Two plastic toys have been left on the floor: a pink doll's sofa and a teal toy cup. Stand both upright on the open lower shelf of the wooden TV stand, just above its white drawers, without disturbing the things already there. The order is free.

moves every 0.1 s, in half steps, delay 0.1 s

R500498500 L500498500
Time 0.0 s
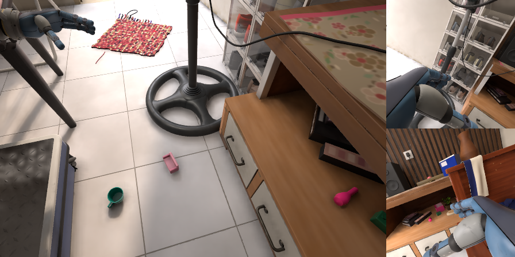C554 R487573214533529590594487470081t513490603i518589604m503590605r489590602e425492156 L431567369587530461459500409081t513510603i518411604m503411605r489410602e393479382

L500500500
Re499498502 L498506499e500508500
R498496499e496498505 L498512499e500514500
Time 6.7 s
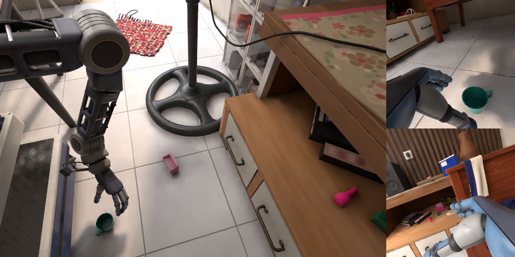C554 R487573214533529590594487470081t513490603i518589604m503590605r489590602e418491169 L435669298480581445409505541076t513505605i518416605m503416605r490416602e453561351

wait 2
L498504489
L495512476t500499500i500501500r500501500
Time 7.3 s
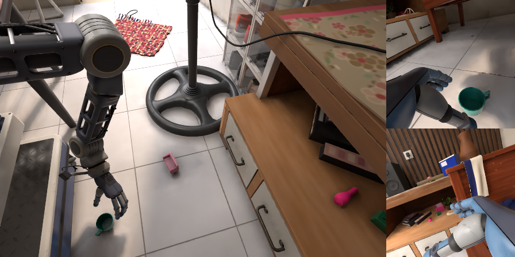C554 R487573214533529590594487470081t513490603i518589604m503590605r489590602e418491169 L434670295480581445409505541075t513504605i518417605m503416605r490416602e453563350

L491528478t500498500i500502500m500501500
L492528481t500499499m500502500r500502500
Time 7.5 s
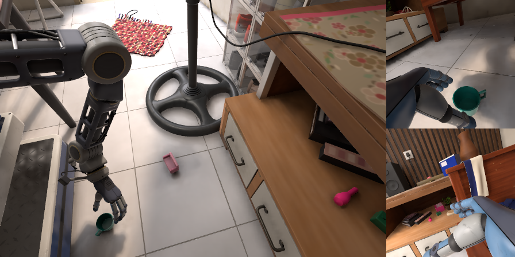C554 R487573215533529590594487470081t513490603i518589604m503590605r489590602e418491169 L433674292480581445409505541071t513502605i518419605m503418605r490418602e452568348

L494524485t500498500i500502500m500502500
L497518488t500497500i500505500m500505500r500505500
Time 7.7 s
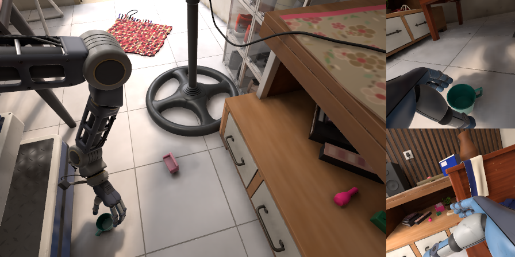C554 R487573214533529590594487470081t513490603i518589604m503590605r489590602e418491169 L432677291480581445409505541069t513501605i518420605m503419605r490419602e452570348

L498510493t499489500i500512500m500512500r500512500
L498502496i500512500m500512500r500512500
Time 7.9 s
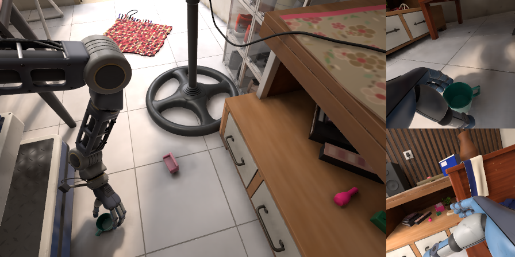C554 R487573214533529590594487470081t513490603i518589604m503590605r489590602e418491169 L432678289480581445409505541064t513499605i518423605m503422605r490422602e452572347

Lt500490500i500512500m500512500r500512500
Lt500491500i500505500m500505500r500505500
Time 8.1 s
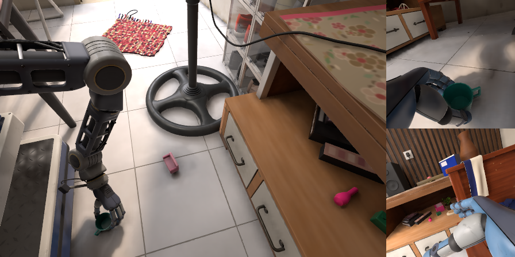C554 R487573214533529590594487470081t513490603i518589604m503590605r489590602e418491169 L432679289480581445409505541049t512492605i518431605m503431605r490430602e452573347

Lt500503500i500499500m500505500r500505500
Lt501499500i500502500m500499500r500504500
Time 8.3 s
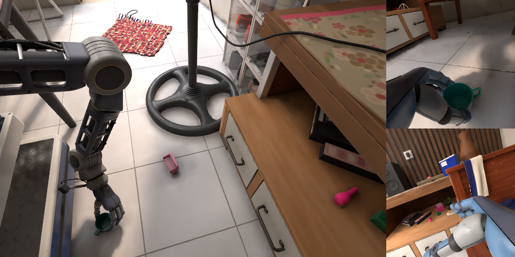C554 R487573214533529590594487470081t513490603i518589604m503590605r489590602e418491169 L432679289480581445409505541046t512491605i518432606m503434605r490434602e452573347

L500496500t501494499i500506499m500501499
L502482501i500505499
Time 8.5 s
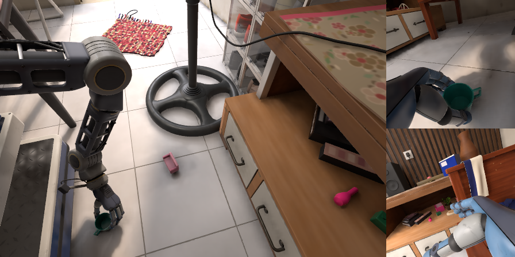C554 R487573214533529590594487470081t513490603i518589604m503590605r489590602e418491169 L432679289480581445409505541047t512493605i518432606m503435605r490437602e452573347

L506464502t500492500i500505500m500502500r500502500
L521448506500496500500t500492500i500506500m500502500r500503500e513450502
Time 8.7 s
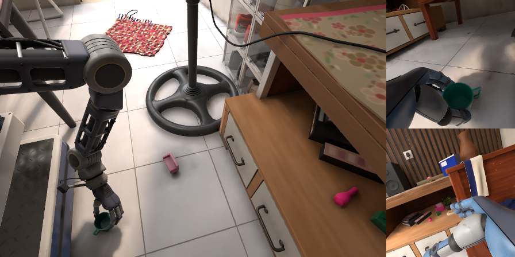C554 R487573214533529590594487470081t513490603i518589604m503590605r489590602e418491169 L432676289480581445409505541045t512492604i518433605m503435605r490438602e452572347

L534440508498490499500e515438504
L553436512498482499500e509430512
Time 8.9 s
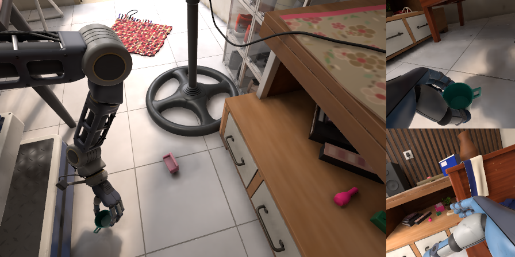C554 R487573214533529590594487470081t513490603i518589604m503590605r489590602e418491169 L435670290481581445408505539045t512491605i518433606m503435605r490440602e453566347

L571436515500474500500
L577440517500468500500
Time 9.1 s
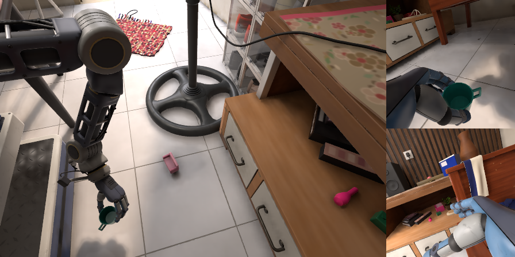C554 R487573215533529590594487470081t513490603i518589604m503590605r489590602e418491169 L441664291486581444405505532045t512491605i518433606m503435605r490441602e454559348

L577444517500466500500
L580446520498464499500
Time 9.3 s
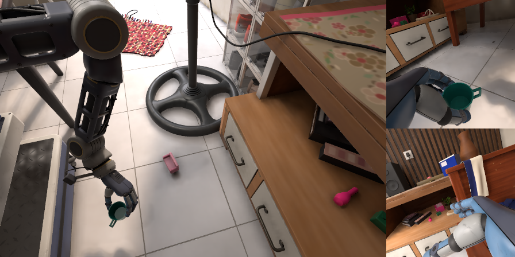C554 R487573214533529590594487470081t513490603i518589604m503590605r489590602e418491169 L450658293492581442402505520045t512491605i518433606m503435605r490441602e454551350

L586448519498464499500
L587448520500464500500
